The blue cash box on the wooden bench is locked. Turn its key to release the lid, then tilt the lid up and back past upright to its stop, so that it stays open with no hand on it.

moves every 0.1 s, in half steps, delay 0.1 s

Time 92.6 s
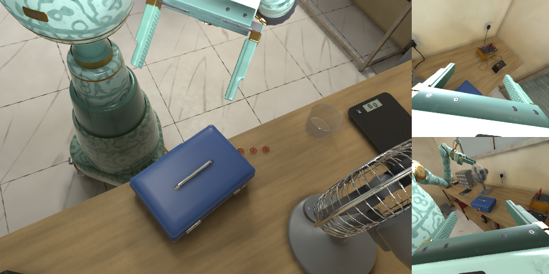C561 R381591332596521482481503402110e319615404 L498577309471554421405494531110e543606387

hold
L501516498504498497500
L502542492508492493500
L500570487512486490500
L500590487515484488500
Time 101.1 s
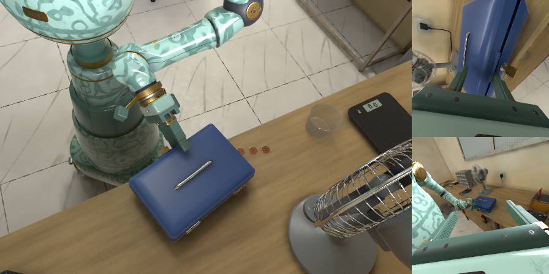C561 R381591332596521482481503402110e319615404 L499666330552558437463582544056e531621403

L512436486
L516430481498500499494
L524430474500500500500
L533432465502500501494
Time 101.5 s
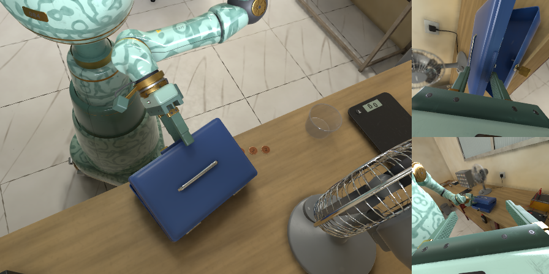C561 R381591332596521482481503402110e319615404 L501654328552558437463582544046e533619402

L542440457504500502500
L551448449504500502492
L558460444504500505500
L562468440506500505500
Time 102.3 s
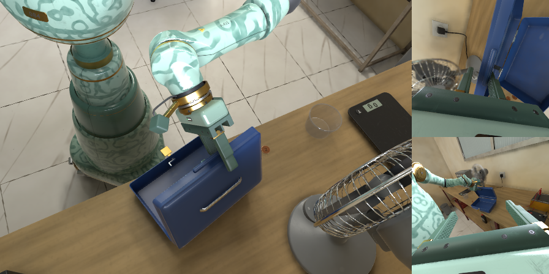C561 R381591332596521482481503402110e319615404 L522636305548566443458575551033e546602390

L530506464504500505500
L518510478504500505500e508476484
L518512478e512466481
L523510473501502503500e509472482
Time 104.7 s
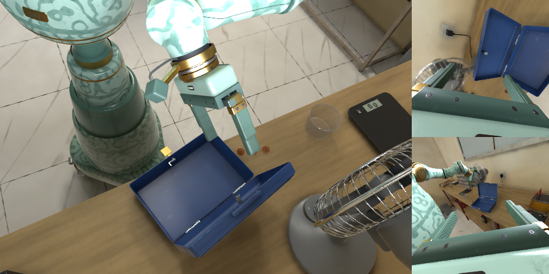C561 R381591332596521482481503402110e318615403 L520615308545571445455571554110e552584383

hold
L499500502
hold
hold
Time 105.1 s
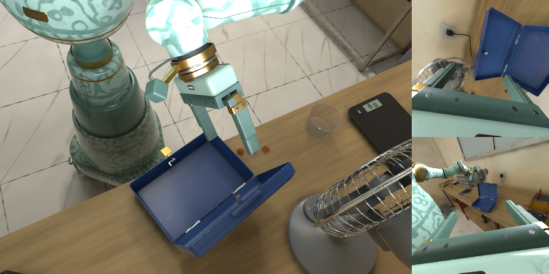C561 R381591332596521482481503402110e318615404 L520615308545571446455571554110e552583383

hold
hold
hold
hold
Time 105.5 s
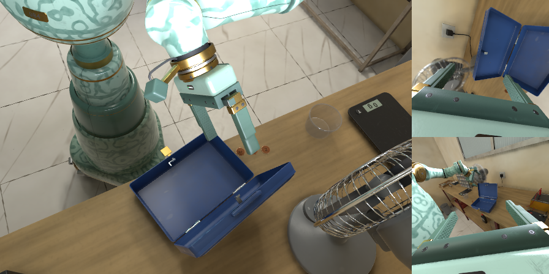C561 R381591332596521482481503402110e318615403 L520615308545571446455571554110e552583382

done
